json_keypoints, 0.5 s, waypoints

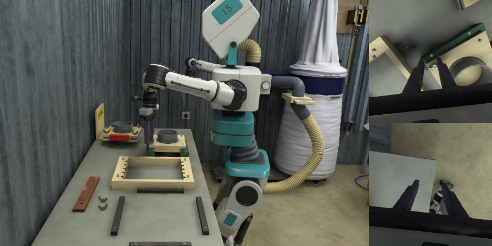R 310 -420 170, -1 0 -100, -98 -21 0, 60. L 435 70 92, 0 0 -100, -18 -98 0, 33. Base. Camera 47 1546 608, 14 -95 -27, -99 -16 4
{"right": {"points": [311.0, -420.3, 289.9, 349.3, -411.5, 169.7, 271.3, -428.4, 170.1]}, "left": {"points": [434.5, 69.6, 211.8, 429.9, 43.7, 91.8, 439.6, 96.1, 91.9]}, "base": [0.0, 0.0, 0.000]}

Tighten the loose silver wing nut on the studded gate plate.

{"right": {"points": [310.5, -420.2, 290.1, 348.9, -411.6, 169.9, 271.0, -428.5, 170.2]}, "left": {"points": [414.1, 70.9, 206.3, 410.5, 43.2, 86.5, 417.6, 96.7, 86.1]}, "base": [-0.2, -0.1, 0.000]}
